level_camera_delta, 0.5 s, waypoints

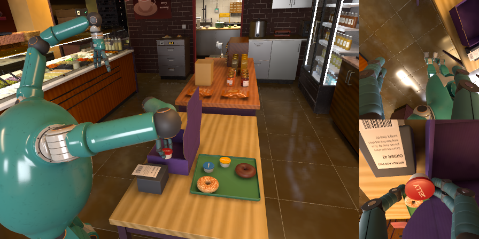R -88 608 936, 22 97 -6, 26 0 96, 48, tips 0 -33 145, 12 31 146, -12 33 147. L -423 285 1289, 0 100 0, 63 0 -78, 126, tips 0 75 145, 12 -74 147, -12 -74 147. Base. Camera 751, -2 43 90, 100 4 0

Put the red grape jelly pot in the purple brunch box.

R506492700501500500485t500508498i500494499m500493499 L500499500500500500500 B500500500
